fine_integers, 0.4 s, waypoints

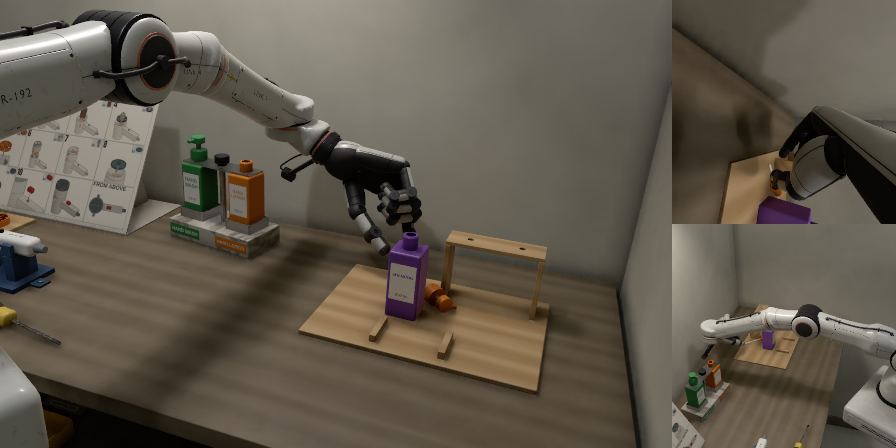R 830 47 885, -24 -68 -69, 94 -33 0, 12, tips 21 43 176, 22 90 178, 9 62 106, -14 57 94, -31 55 85. Base. Camera 61 -552 1306, 67 65 -37, 71 -71 4
82998,4707,88517,20649,14684,-8828,1206,2132,4254,17636,2204,8992,17818,910,6188,10575,-1380,5708,9397,-3053,5547,8497,0,0,0

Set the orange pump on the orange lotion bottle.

83001,4744,88292,20645,14700,-8763,1200,2134,4189,17660,2184,9045,17826,897,6128,10530,-1344,5711,9364,-3030,5551,8504,-6,16,-1
